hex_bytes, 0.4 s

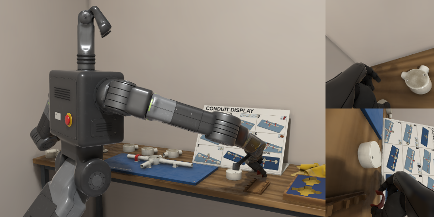R 404 511 1564, 59 77 25, -35 -4 94, 20, tips 15 23 124, 15 71 125, 6 44 63, -10 41 57, -22 41 51. L -285 455 2049, 7 97 24, -2 24 -97, 33, tips 15 -14 124, 15 -80 125, 6 -44 74, -10 -40 66, -22 -39 60. Base. Camera 540, 0 15 99, 100 1 0

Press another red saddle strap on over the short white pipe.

7DC9275A778E800772F2E80080080080080080080080D7F98058177F87FC80C7F85494848AB78B9A74B6A75800800800800800800800800800800800800800800800800800800
